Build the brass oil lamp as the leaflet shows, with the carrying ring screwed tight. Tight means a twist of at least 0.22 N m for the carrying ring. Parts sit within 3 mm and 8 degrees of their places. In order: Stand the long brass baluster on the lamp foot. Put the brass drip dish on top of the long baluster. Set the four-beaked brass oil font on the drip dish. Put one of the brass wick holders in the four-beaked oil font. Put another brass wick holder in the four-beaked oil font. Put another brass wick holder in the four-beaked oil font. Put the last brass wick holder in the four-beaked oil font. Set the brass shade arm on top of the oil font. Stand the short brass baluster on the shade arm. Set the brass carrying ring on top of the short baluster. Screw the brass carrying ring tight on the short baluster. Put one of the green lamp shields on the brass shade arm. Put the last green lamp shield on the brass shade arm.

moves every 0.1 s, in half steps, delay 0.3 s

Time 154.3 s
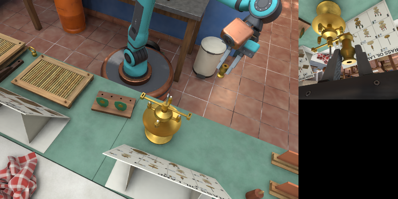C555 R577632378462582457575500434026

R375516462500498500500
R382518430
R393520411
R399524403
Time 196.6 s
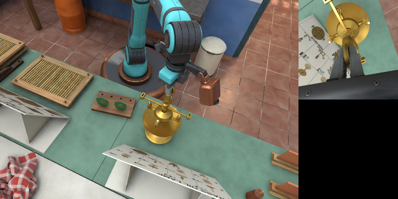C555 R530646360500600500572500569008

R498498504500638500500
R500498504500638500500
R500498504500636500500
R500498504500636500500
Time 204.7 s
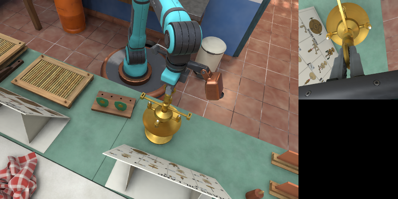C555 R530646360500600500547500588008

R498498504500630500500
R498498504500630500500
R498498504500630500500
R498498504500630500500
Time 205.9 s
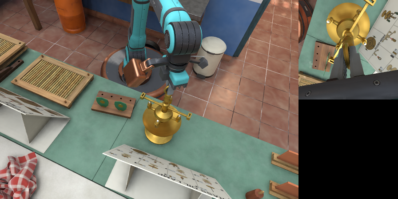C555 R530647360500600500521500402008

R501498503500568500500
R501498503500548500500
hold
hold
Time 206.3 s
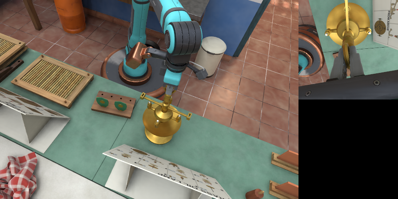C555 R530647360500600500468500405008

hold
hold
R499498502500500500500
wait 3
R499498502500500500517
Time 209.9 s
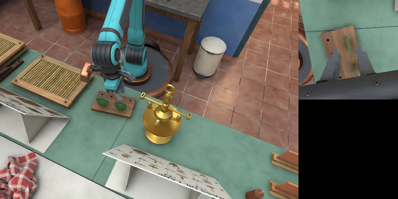C555 R484689383522597495476500403030

R497502503500500500500
hold
hold
hold
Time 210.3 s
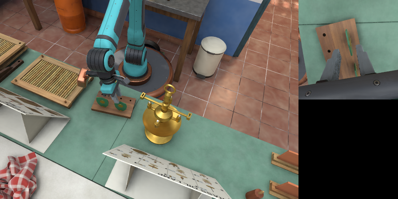C555 R481697385524597495479500402030

R507516499
R511536496
R515554496
R514556498
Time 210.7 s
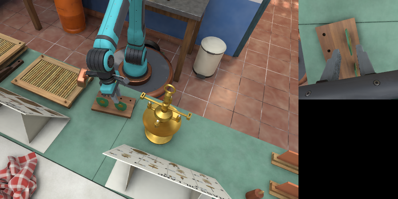C555 R480697385524597495479500402030

R511544500
R508530501
hold
R502504501
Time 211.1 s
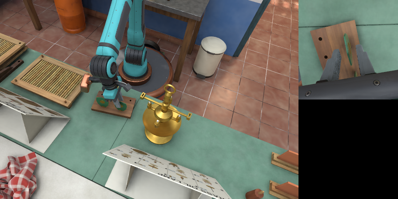C555 R483706384524597495479500402030

hold
hold
hold
R501498503500500500470
hold
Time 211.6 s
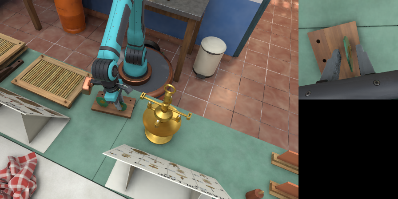C555 R484709384524597495479500402030

hold
hold
hold
hold
hold
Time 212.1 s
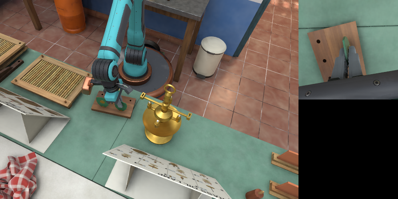C555 R484709384524597495479500402004

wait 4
R501500503
hold
hold
R502480501
R501460498500498500500
R503436484
R506424466500496500500
R514418434500494500500
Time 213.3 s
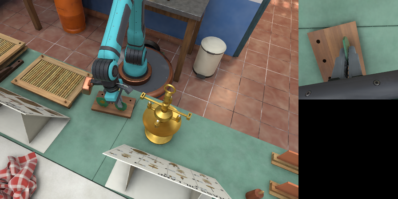C555 R484709384524597495479500402004

R521414409500490500500
R525412389500488500500
R529414381499488497500
R528416377499488497500
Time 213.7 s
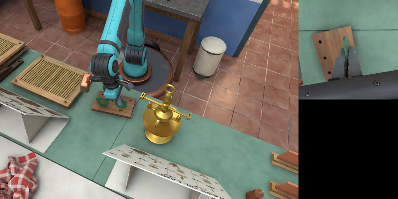C555 R485697379523597495481500402004

R530418378499486497500
R540416380498482499500
R554416388498474499500
R573414405498464499500
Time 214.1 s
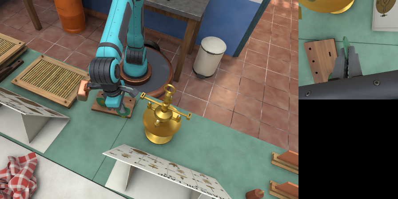C555 R489683359524597497488500401004

R592414427499452497500
R613420458499440497500
R626428488501430498500
R633440520500424500500
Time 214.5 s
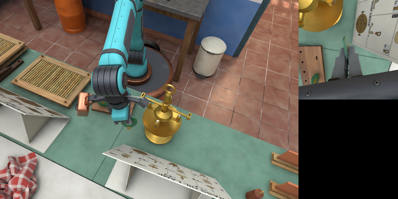C555 R498669339524597501502500400004

R635450540500422500500
R635458556501422498500
R633464561501424498500
R624474560501428498500
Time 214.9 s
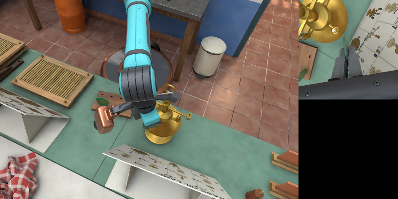C555 R515657334522597508535500406004

R612482554501436498500
R582498541501452498500
R554510526501468498500
R525512513
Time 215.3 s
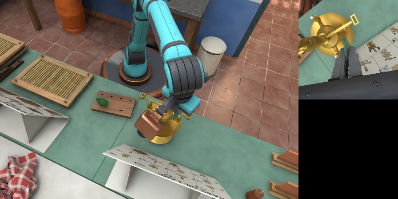C555 R541650344515597518577501436004

R510506507
hold
hold
hold
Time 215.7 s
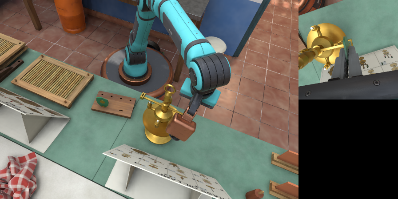C555 R553651349511597522589500455004

hold
hold
R497496503
hold
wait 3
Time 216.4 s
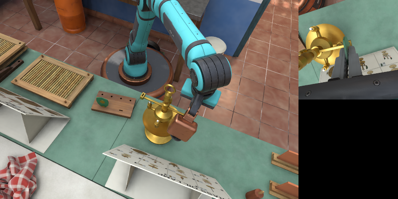C555 R553652349511597522590500455004

R498498504
R498502504
R498506504
R498508504
R498510504
R498510504
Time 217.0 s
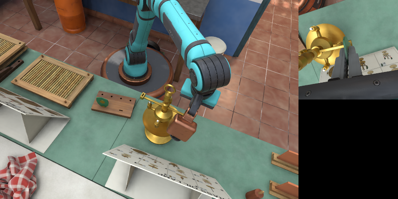C555 R553652349511597522590500455004

R498510504
R498510504
R498510504
R498510504
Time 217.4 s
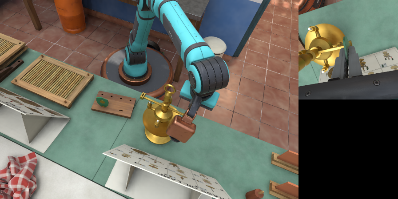C555 R553654349511597522590500455004

R498508504
hold
hold
R499500502500500500514
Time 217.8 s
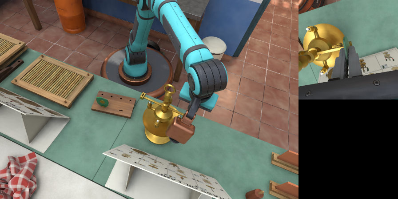C555 R553657350511597522590500455004

R499500502500500500505
hold
hold
hold
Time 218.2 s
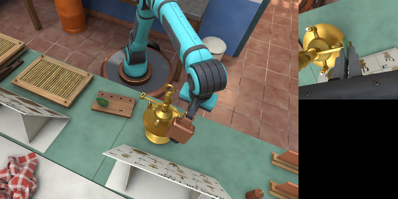C555 R553657350511597522590500455004

hold
hold
R498496504500500500513
hold
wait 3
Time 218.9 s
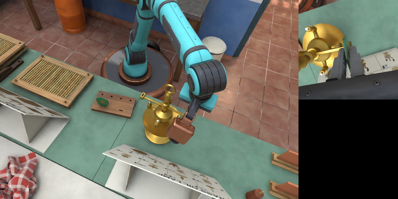C555 R553657349511597522590500455018

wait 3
R497472497500500500509
R491448491
R475432482497504501500
R451436478495510502500
R416462473491520505500
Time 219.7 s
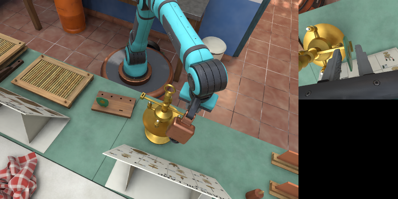C555 R553655349511597522590500455030

R383494472488530508500
R360522475484536511500
R352534478484538512500
R350536488483538514500
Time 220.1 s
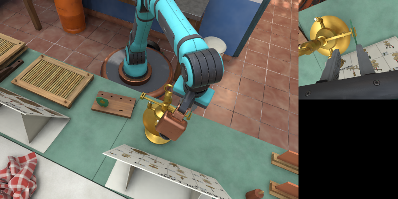C555 R543646345511598518586500449030

R348534498485538515500
R347530513486538518500
R346522526486540518500
R350516538487540518500
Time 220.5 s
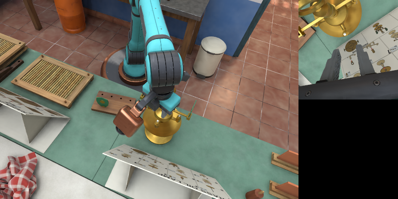C555 R518652341507600507572500431030

R351510550487540518500
R354508562488540521500
R360512574490540522500
R374528586491544525500
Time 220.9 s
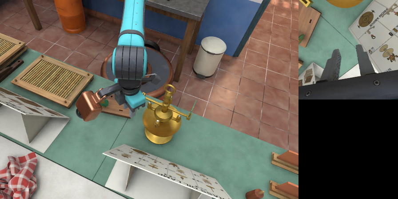C555 R492657345498600499554500416030

R393550597493548525500
R423574604494550528500
R451594605496550529500
R479608600497546527500
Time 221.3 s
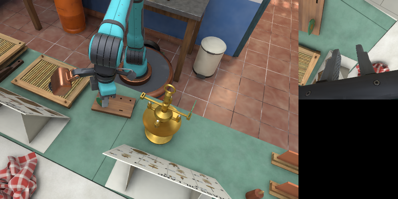C555 R469660357485599495531500405030

R499616596500544524500
R514612587501538522500
R521602575503534519500
R522578558502526514500
